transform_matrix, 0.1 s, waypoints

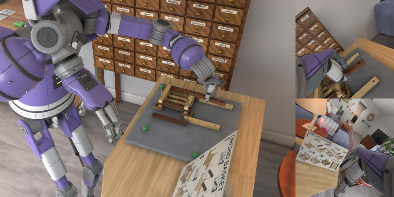R 492 -219 434, 0 0 -100, 100 0 0, 96, tips 15 -12 123, 21 106 124, 4 106 125, -13 107 122. L 520 392 139, 1 0 -100, 9 -100 0, 13, tips 15 -32 124, 24 -61 125, 6 -60 125, -10 -41 58. Base. Camera 882 -581 927, -45 64 -63, 81 59 3
right matrix: -0.001 1.000 0.000 0.492 1.000 0.001 0.003 -0.219 0.003 0.000 -1.000 0.434; gripper: 0.096; thumb: 0.015 -0.012 0.123; index: 0.021 0.106 0.124; middle: 0.004 0.106 0.125; ring: -0.013 0.107 0.122
left matrix: 0.996 0.094 0.009 0.520 0.094 -0.996 0.000 0.392 0.009 0.001 -1.000 0.139; gripper: 0.013; thumb: 0.015 -0.032 0.124; index: 0.024 -0.061 0.125; middle: 0.006 -0.060 0.125; ring: -0.010 -0.041 0.058
base: 0.000 0.000 0.000

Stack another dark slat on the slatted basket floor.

right matrix: 0.000 1.000 0.001 0.491 1.000 0.000 -0.001 -0.219 -0.001 0.001 -1.000 0.434
left matrix: 0.972 0.235 -0.003 0.393 0.235 -0.972 0.001 0.367 -0.002 -0.001 -1.000 0.145; gripper: 0.000; thumb: 0.016 -0.047 0.120; index: 0.023 -0.055 0.123; middle: 0.006 -0.051 0.122; ring: -0.010 -0.042 0.056
